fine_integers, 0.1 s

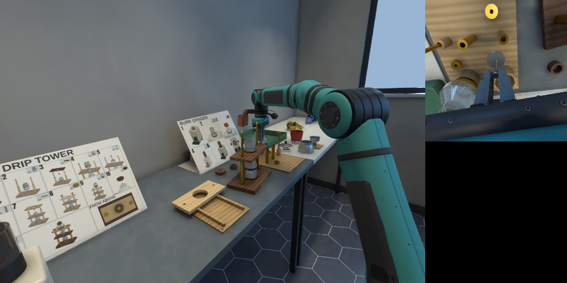R 622 -600 136, 0 0 -100, 8 100 0, 10. Camera 263 397 443, 54 -79 -29, -83 -55 -6
62222,-59958,13570,-1252,-31361,61,1045

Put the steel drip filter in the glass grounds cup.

62033,-58675,20713,-1254,-31345,43,0
